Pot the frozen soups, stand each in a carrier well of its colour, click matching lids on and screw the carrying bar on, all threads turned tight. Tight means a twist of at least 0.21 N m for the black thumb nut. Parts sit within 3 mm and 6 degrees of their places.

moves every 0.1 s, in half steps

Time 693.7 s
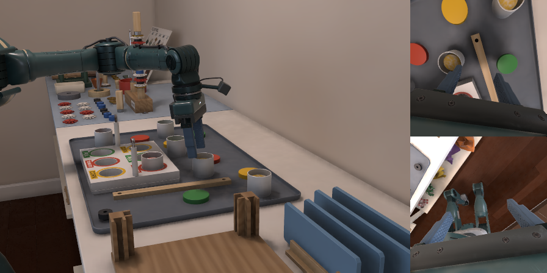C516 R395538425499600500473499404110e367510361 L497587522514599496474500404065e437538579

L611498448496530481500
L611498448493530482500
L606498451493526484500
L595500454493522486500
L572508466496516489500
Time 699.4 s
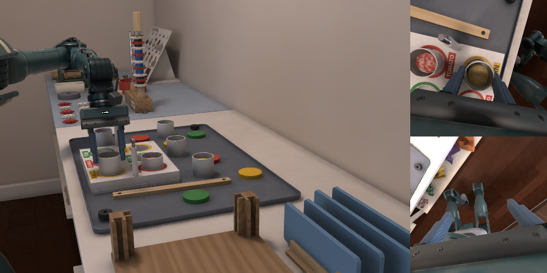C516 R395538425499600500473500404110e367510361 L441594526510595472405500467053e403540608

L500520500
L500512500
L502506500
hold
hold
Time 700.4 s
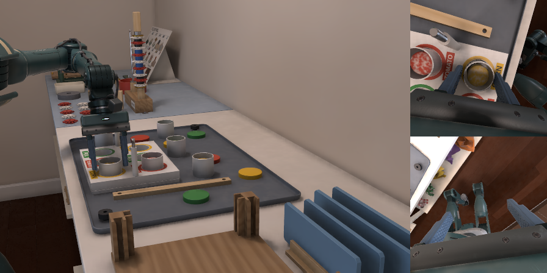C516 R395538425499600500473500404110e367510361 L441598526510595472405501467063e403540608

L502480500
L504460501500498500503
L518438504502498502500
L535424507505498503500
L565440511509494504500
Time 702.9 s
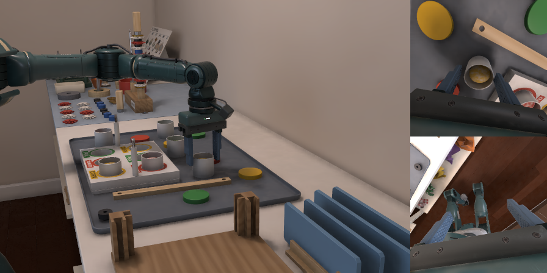C516 R395538425499600500473500404110e367510361 L498599539500600501413500451066e436542580

L500504500
hold
L500500500500500500484
hold
hold
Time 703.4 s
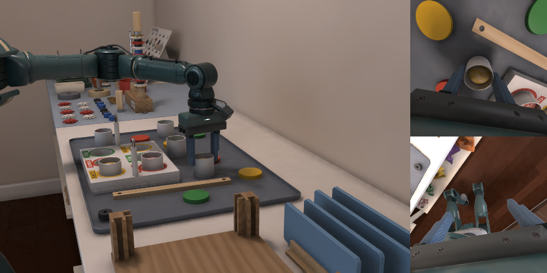C516 R395538425499600500473500404110e367510361 L497600539500600501413500451053e436543580

hold
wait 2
L495482503
L485462511
L460450535
L433452556
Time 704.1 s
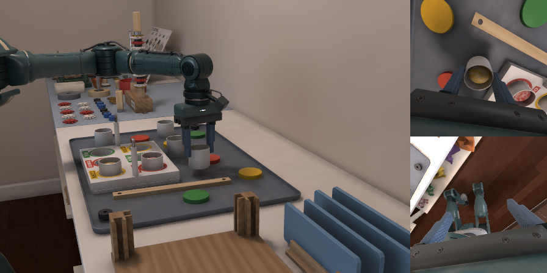C516 R395538425499600500473500404110e367510361 L493593542500600501413501451053e432541585

L414464570
L404476576
L402484580
L399486581
L404490576
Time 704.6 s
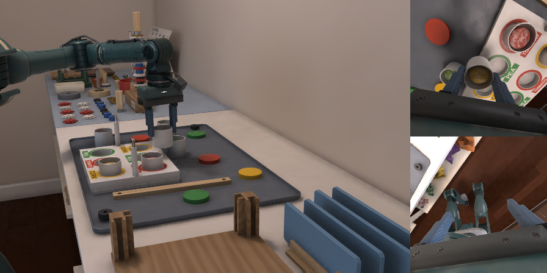C516 R395538425499600500473500404110e367510361 L467587563501600500413501451053e408539606

L414494568
L436504550
L463510531
L483508515
hold
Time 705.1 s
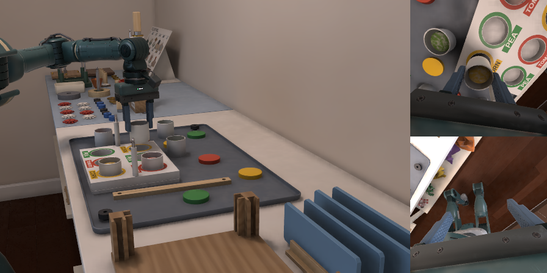C516 R395538425499600500473500404110e367510361 L453587574500600500413500451053e390538613

hold
hold
L496514499
L494526499
L496528499
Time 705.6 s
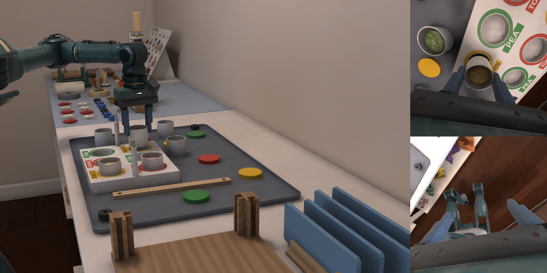C516 R395538425499600500473499404110e367510361 L452591574500600500413500451053e389538613

L498524498
L498524500
L500526500
L500520500
L500512500
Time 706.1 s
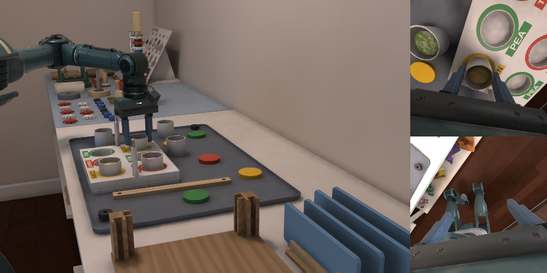C516 R395538425499600500473499404110e367510361 L452597574500600500413500451053e389538613

L500506500
hold
hold
L500502500500500500510
hold
hold
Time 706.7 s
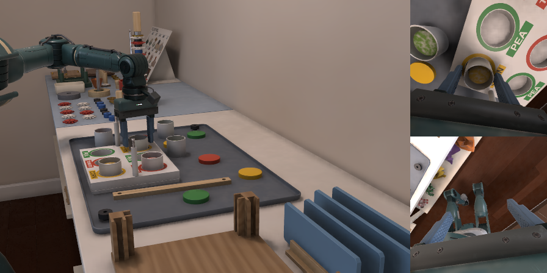C516 R395538425499600500473499404110e367510361 L452598574500600500413500451063e389538613

hold
L500490500
L500474500
L510462502500498498503
L524458503500492500500
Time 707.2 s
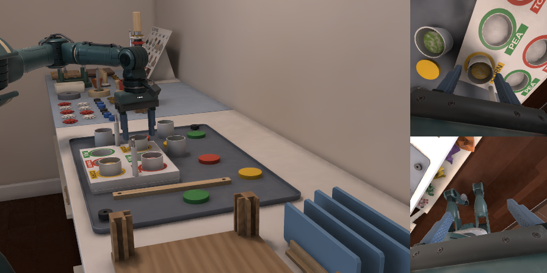C516 R395538425499600500473500404110e367510361 L453592574501600501414501449066e389537613

L547466508500482500500
L575480514500470500500
L589490514500464500500
Re500500500 L589496514500466500500e567500471
L569504512500474500500
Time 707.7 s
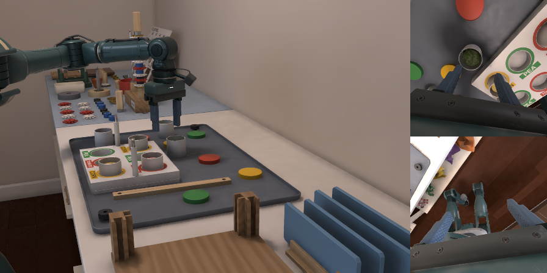C516 R395538425499600500473499404110e367510361 L474587578500600500431500428066e405539607

L541512509500484498500
L518516504502492498500
L506508501
hold
hold
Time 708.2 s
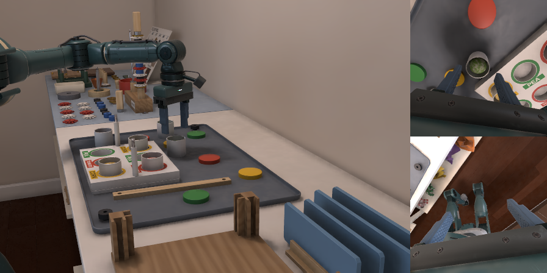C516 R395538425499600500473500404110e367510361 L477590578500600501435501424066e409539605

L500510500
L502522500
L502534500
L502542500
L502536502
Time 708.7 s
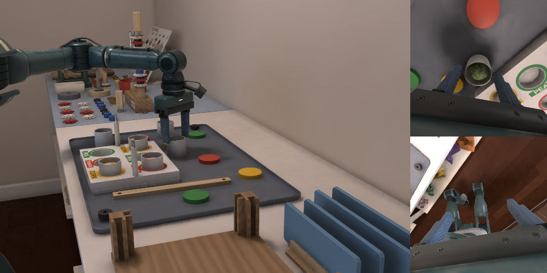C516 R395538425499600500473500404110e367510361 L478598579500600501435501424066e409540605

L500526502
L500512500
hold
hold
L500500500498500500483
hold
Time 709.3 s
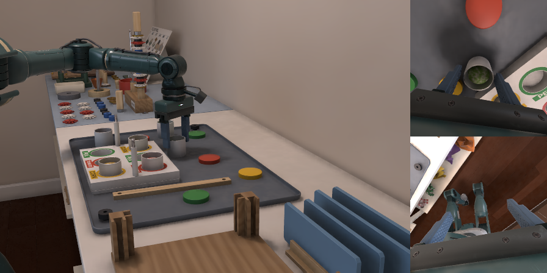C516 R395538425499600500473500404110e367510361 L478600579501600500435501424064e409540605

L500500500500500500500
hold
hold
hold
L498482500
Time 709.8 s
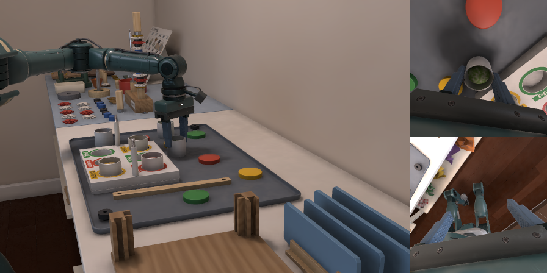C516 R395538425499600500473499404110e367510361 L478600579500600500435501424052e409540605

L496464497
L487446483
L474438466
L456450444
L442472427
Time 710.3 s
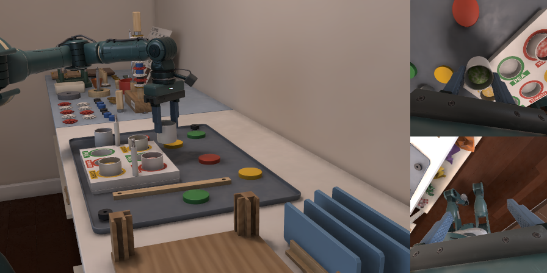C516 R395538425499600500473499404110e367510361 L471587569501600501435501424052e407539606

L437488420
L440496424
L456508446
L474514468
L489512485
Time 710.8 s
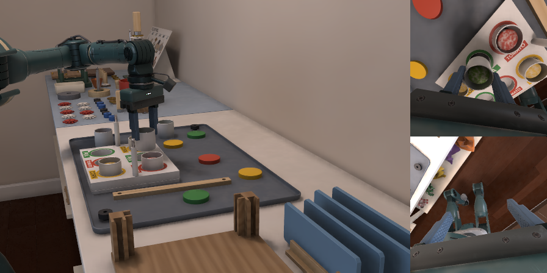C516 R395538425499600500473499404110e367510361 L459587554501600501435501424052e406539607

hold
hold
hold
L500512500
L500526500
L500530500500500502500
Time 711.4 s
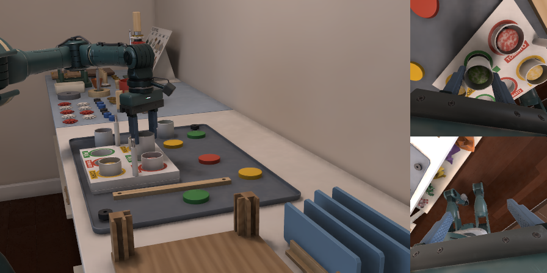C516 R395538425499600500473500404110e367510361 L459590554501600500435501424052e406539607

L500526500
L500524500
L500524500
L500520500
L500512500
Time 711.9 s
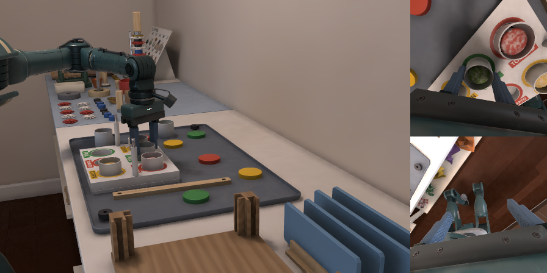C516 R395538425499600500473500404110e367510361 L459597554500600500435500424052e407540606

L500506500
hold
hold
L500504500500500500511
hold
